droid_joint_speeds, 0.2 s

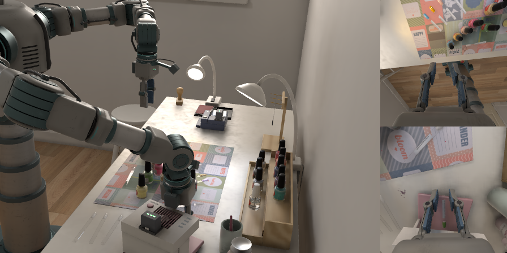R joints 94 49 -119 78 -75 55 -47, 564 -338 29, 6 16 -99, 94 -34 1, 24. L joints 100 32 -94 113 -86 86 -118, 425 80 195, 0 -1 -100, -33 -95 0, 34. Torso joints 323. Base. Camera 601 -1226 684, -2 92 -40, 100 4 4

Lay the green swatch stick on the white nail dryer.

[0.13, 0.03, 0.02, 0.11, -0.02, 0.11, 0.08, 0.75, 0.00, 0.01, 0.00, 0.01, 0.00, 0.00, 0.00, 0.65, 0.000, 0.000, 0.000, 0.00]
